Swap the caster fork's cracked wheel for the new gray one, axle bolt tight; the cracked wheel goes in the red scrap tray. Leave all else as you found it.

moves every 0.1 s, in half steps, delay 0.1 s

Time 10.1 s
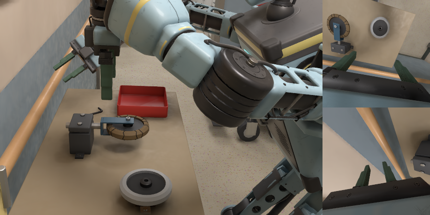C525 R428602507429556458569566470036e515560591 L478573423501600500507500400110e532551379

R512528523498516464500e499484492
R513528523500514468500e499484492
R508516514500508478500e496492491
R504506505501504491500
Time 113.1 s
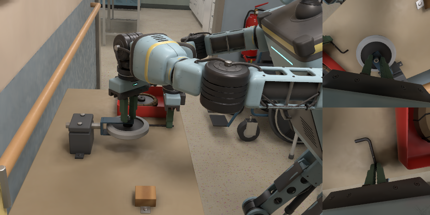C525 R516646518500600500493500600006e537596593 L484622482500600500440500420022e539570428

L500498500502396499500
L500502500503396501500
L500500500501396502500e498496501
L500500500500396500500
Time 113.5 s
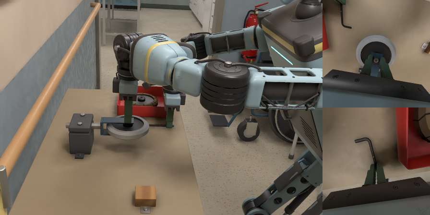C525 R516646518500600500493500600006e537596593 L484622482500600500513500401022e539571428

L498498501500396500500
L500502500500394500500e502500499
L500500500501396502500
L500498500501396502500
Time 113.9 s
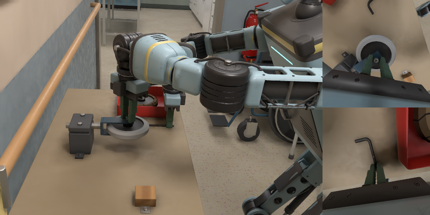C525 R516646518500600500493500600006e537596593 L484622482500600500579500438022e539570428

L500500500502396499500e500498500
L500500500502418499500
L500500500500458500500
hold
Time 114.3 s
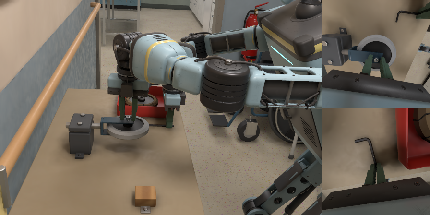C525 R516646518500600500493500600006e537596593 L484622482500600500600500498022e539570428

hold
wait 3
L500502500
hold
hold
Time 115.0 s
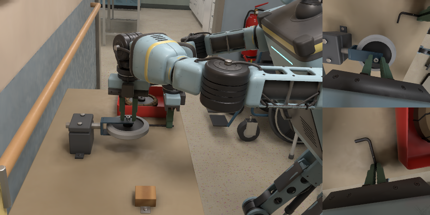C525 R516646518500600500493500600006e537596593 L484622482500600500600500499022e539570428

hold
L498500501500500500478
hold
L500500500
hold
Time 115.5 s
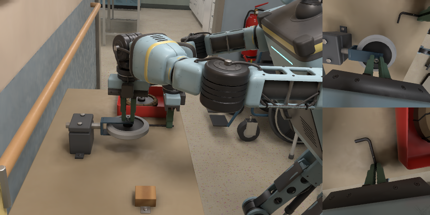C525 R516646518500600500493500600006e537596593 L484622482501600500600499499012e539570428

L500500500500524500500
L500500500500564500500
L500500500500594500500
L500500500500602500500e499496498
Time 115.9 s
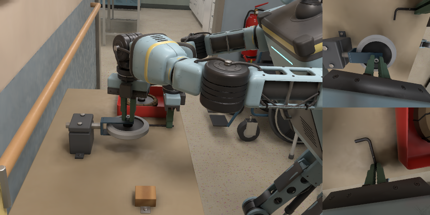C525 R516646518500600500493500600006e537596593 L484622482500600500597500478012e539570428

L500500500500604500500
L500500500500604500500
L500500500500604500500
L500500500497604499500e500496504
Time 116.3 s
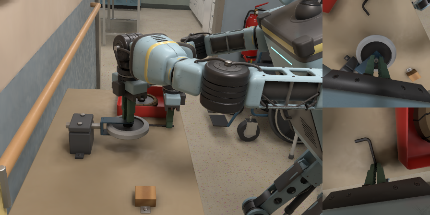C525 R516646518500600500493500600006e537596593 L484622482500600500555500416012e539570428

L500500500497604499500
L500500500500604500500
L500500500500604500500
L500500500499604498500e501494502
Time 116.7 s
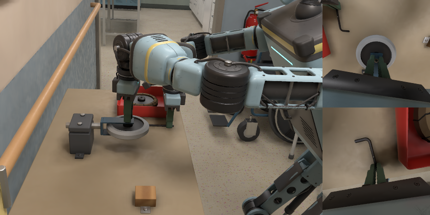C525 R516646518500600500493500600006e537596593 L484622482500600500481500402012e539570428

L500500500499604498500
L500500500498604501500
L500500500498604501500
L500500500500606500500e498496501
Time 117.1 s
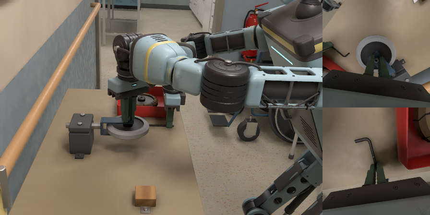C525 R516646518500600500493500600006e537596593 L484622482500600500419500442012e539570428

L500500500499606498500
L500500500498604501500
L500500500498604501500
L500500500500606500500
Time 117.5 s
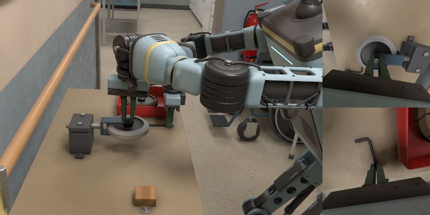C525 R516646518500600500493500600006e537596593 L484622482500600500401500515012e539570428

L500500500500604500500e498494501
L500500500498604501500
L500500500498604501500
L500500500500606500500
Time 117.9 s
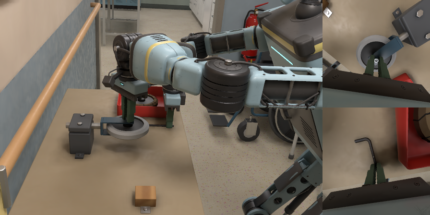C525 R516646518500600500493500600006e537596593 L484622482500600500440500580012e539570428

L500500500499604498500e502496499
L500500500497604499500
L500500500500582500500
L500500500500542500500
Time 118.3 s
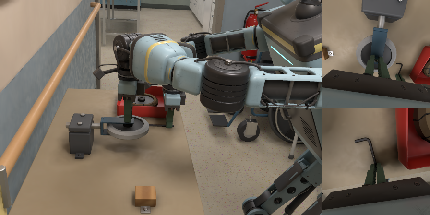C525 R516646518500600500493500600006e537596593 L484622482500600500512500599012e539570428

hold
hold
L500500500500500500510
hold
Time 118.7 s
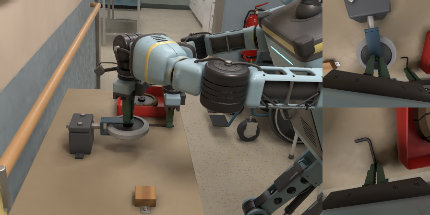C525 R516646518500600500493500600006e537596593 L484622482500600500530500595012e539570428

hold
hold
L500500500500492500500
L500500500500456500500
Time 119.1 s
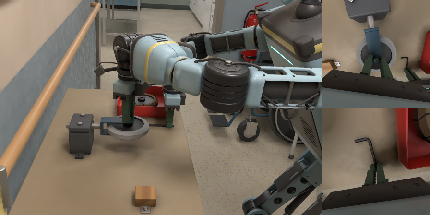C525 R516646518500600500493500600006e537596593 L484622482500600500531500595022e539570428

L500500500500418500500
L500500500500400500500e500496500
L500500500500396500500
L500500500500396500500
